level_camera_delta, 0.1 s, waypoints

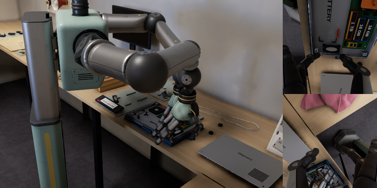R 161 574 874, 0 100 -1, -96 0 -27, 59, tips 0 -39 145, 23 102 129, 0 38 146, -23 103 129. L 180 672 1145, 1 100 -1, 74 0 67, 52, tips 0 36 145, 23 -103 129, 0 -34 147, -23 -98 133. Base. Camera 1532, 1 42 91, 100 -2 0

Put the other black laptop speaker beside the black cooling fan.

R497499499500500500501t500500500i500500500m500500500r500500500 L497497499499501500501t500500500i500500500m500500500r500494494 B429521480
